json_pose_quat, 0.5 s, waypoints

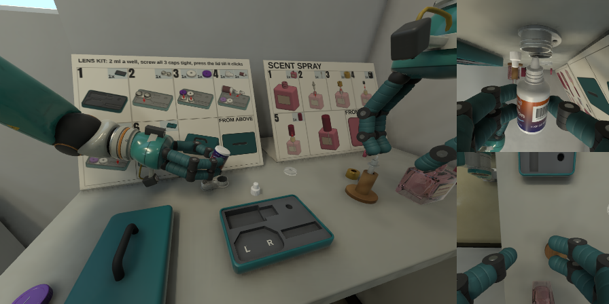R 313 -289 131, -1 0 -100, 100 6 -1, 32, tips 0 -25 145, 12 24 147, -12 24 147. L 464 -63 66, -13 -95 -27, 99 -14 0, 26, tips 0 21 145, 12 -21 146, -12 -21 146. Base. Head -14 26. Camera 194 -23 216, 87 -22 -44, -25 -97 0
{"right": {"position": [0.313, -0.289, 0.131], "rotation": [0.003, -0.687, -0.726, 0.002], "gripper": 0.032, "thumb": [0.000, -0.025, 0.145], "index": [0.012, 0.024, 0.147], "middle": [-0.012, 0.024, 0.147]}, "left": {"position": [0.464, -0.063, 0.066], "rotation": [0.395, 0.602, 0.524, -0.454], "gripper": 0.026, "thumb": [0.000, 0.021, 0.145], "index": [0.012, -0.021, 0.146], "middle": [-0.012, -0.021, 0.146]}, "base": [0.000, 0.000, 0.000], "head": [-0.249, 0.450]}

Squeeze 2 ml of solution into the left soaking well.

{"right": {"position": [0.313, -0.288, 0.130], "rotation": [0.003, -0.684, -0.729, 0.002], "thumb": [0.000, -0.026, 0.146]}, "left": {"gripper": 0.011, "thumb": [0.000, 0.009, 0.141], "index": [0.012, -0.010, 0.143], "middle": [-0.012, -0.012, 0.143]}, "head": [-0.249, 0.448]}
